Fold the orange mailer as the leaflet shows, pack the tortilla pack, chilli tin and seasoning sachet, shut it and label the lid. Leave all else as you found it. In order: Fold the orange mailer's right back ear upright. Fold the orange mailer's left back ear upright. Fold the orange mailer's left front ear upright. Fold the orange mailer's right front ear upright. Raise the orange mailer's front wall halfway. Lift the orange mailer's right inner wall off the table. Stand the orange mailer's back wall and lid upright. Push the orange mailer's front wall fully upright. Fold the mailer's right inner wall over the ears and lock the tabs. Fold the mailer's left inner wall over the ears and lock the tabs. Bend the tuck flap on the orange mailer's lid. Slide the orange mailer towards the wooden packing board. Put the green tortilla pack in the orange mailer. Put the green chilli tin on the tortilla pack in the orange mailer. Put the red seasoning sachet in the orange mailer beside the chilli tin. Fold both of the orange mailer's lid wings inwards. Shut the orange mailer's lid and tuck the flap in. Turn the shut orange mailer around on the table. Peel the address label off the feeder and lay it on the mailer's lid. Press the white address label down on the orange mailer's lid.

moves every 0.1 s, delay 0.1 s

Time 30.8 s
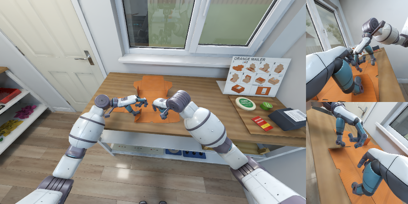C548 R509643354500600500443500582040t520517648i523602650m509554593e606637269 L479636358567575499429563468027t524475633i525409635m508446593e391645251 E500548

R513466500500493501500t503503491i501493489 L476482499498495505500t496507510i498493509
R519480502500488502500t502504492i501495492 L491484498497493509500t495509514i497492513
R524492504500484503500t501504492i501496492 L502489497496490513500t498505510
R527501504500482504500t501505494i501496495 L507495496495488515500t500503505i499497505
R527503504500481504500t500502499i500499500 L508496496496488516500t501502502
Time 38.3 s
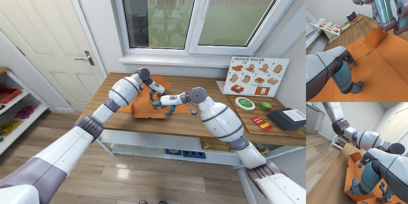C548 R511635357465594507409465520027t527525633i525591635m509554593e617632266 L511651394500600501400500503043t521485648i521399649m508446593e419618310 E500548

R502493535t495501500
R502498535t495500500
R502502534t495500500
R501506532
R501509529t497499501 Li501499501
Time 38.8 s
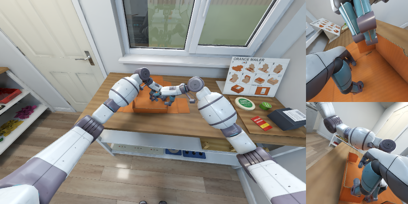C548 R512634371466594507409465520026t522526632i525591635m509554593e612630277 L511651393500600501400500503043t521485648i521399649m508446593e419618310 E500548

R501510521
Rt500499501 Lt499499500
R500504504
Rt501499501 Lt499499499
Lt499498499
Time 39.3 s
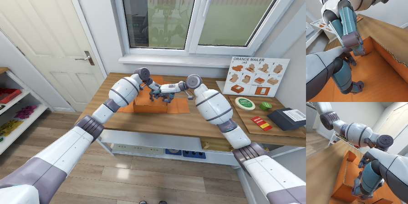C548 R512636376466594507408465520026t522526633i525591635m509554593e610629280 L511651394500600501400500503042t522485648i522399649m508446593e419618310 E500548

R499501494t502498501 L499505499499499501500
R496496478 L499494497499498501500i500499502
R495494463t503498500 L497488492500494501500
R496495453 L495487485500487501500t500501501
R505495456t503498501 L493494479500482501500t501502501i500501499
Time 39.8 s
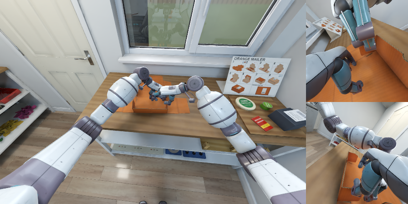C548 R511632363467594508408466519027t524525633i525591635m509554593e614630272 L509647389500600500400500494042t521484648i522398651m508446593e415620306 E500548

R519491467t502498501 L492498477500480500500
R535490484499499501500t500500501 L492500477500479500500
R547496499499498499500t499501500 L492502478500479500500
R552504512498496495500e520484498 L494506480500482500500
R551509522498495492500 L496510484500487500500
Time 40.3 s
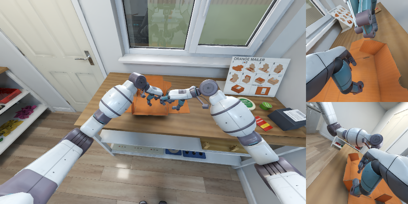C548 R528630357468594507407467517027t524525634i525591635m509554593e626625264 L505647379500600500408500460043t522485648i522399650m508446593e405628294 E500548

R548512527498494491500 L497515491500492500500
R548514529498494490500 L497518497
R546517530498494490500 L499516499
R543520531499494491500
R538528532499495493500 L500511500499500501500
